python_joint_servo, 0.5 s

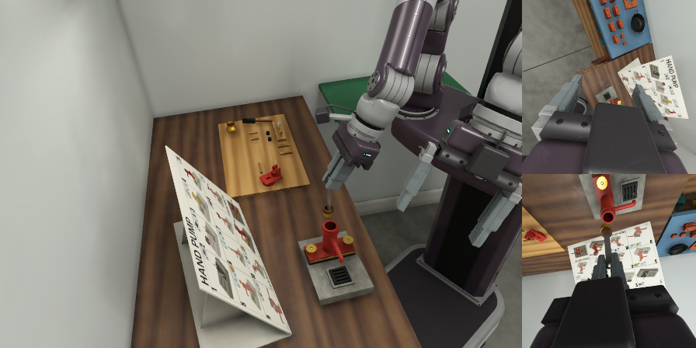R joints -22 5 19 112 142 -33 81, 448 -115 256, 38 -21 -90, 48 88 0, 11. L joints -6 11 -6 104 0 41 36, 518 142 402, 50 -5 -86, 42 -86 30, 94. Torso joints 694. Base. Camera 909 292 815, -43 -62 -66, -78 63 -8
right.servo_j([-0.382, 0.091, 0.323, 1.952, 2.472, -0.581, 1.413])
right.gripper.move(0.011)
left.servo_j([-0.104, 0.193, -0.112, 1.811, -0.003, 0.716, 0.626])
left.gripper.move(0.094)
torso.move(0.694)
base.move(0.000, 0.000, 0.000)

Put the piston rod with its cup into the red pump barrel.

right.servo_j([-0.400, 0.114, 0.368, 1.949, 2.406, -0.519, 1.473])
right.gripper.move(0.000)
left.servo_j([-0.103, 0.191, -0.112, 1.813, -0.001, 0.715, 0.623])
